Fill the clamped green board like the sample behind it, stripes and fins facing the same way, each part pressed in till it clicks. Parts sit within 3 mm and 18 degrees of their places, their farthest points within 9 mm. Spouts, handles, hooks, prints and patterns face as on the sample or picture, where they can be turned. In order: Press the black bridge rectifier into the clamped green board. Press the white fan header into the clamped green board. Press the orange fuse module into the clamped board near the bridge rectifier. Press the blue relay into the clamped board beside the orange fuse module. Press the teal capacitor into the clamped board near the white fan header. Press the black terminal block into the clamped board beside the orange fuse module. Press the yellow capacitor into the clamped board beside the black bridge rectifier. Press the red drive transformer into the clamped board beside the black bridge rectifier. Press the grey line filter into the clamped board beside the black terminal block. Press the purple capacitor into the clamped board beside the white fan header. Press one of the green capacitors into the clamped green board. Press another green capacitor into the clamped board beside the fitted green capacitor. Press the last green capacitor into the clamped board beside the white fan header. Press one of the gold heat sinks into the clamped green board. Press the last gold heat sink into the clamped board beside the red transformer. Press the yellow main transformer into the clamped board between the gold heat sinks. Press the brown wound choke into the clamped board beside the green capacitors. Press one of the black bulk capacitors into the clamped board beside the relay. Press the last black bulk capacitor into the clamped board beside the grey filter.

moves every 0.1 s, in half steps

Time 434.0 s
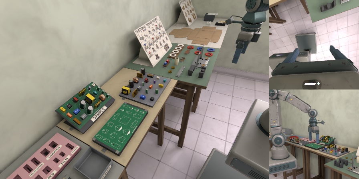C539 R618594412500600500568500573110e634493336

hold
B505500500
B518500500
B535500500
B546500500
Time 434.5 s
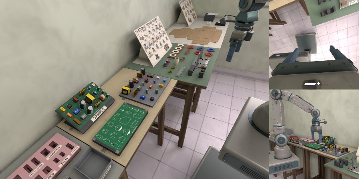C539 R611594418500600500568500573110e629493341

B549500500
B543500500
B530500500
hold
hold
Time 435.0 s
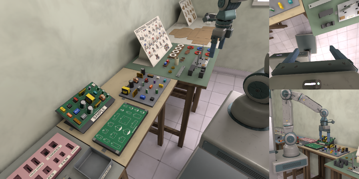C539 R599594430500600500568500573110e615493354

hold
hold
hold
hold
hold
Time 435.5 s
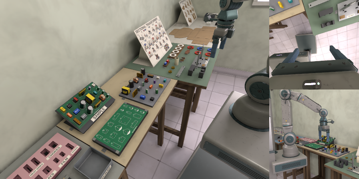C539 R600594429500600500568500573110e615493353

hold
R496500498500500500460
R489500496500500500460
R468502492500498500460
R447502486500496500465
R421504479500494500500
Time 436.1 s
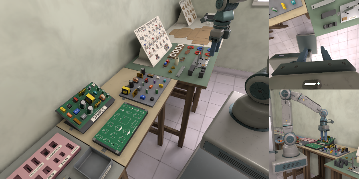C539 R593594427500600500567500574036e615493353

R403504473500494500500
R391506470500492500500
R388508470500492500500
R385512469498492501500
R385518469498492501500
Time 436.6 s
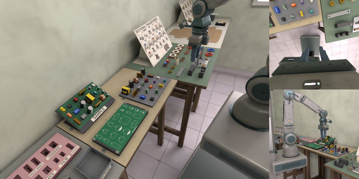C539 R566596419501600500562500579036e610493357

R385526469501492502500
R387534468501492502500
R387548468501492502500
R387560471498492501500
R387572471498492501500
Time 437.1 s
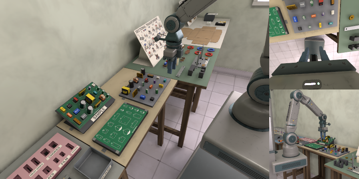C539 R539605411501600500557499582036e593496368

R391578473501494502500
R405580474501494502500
R424574479501494502500
R452560488
R473546496
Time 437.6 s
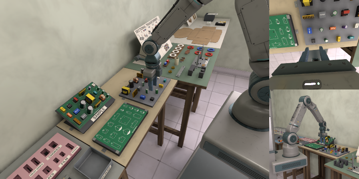C539 R514624404501600500552500586036e571506378

R490528500
R498516501
R500508500
R500504500
hold
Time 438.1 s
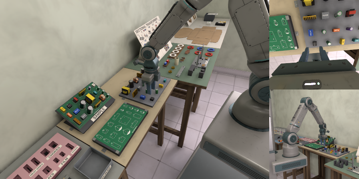C539 R512630404500600500552500586036e568508379

hold
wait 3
R503508500
R504520502498498501500
R505538503
R504550502
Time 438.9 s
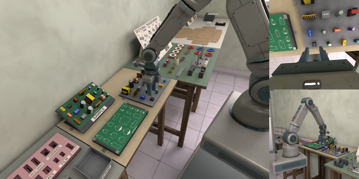C539 R513633404499600500551501586036e566509381

R503556500
R500552500
R500536500
R500518500
R500506500
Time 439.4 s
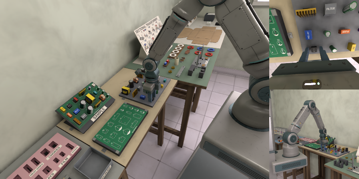C539 R513645404499600500551501586036e560515384

R501502502500500500464
hold
hold
hold
R500498500
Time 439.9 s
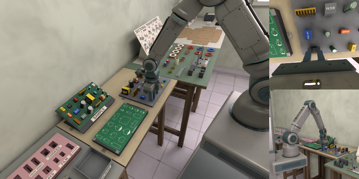C539 R513646404499600500551501586018e560515384

R500488500
R499474498
R492454493500506500500
R483442485500514500500
R462454466500528500500
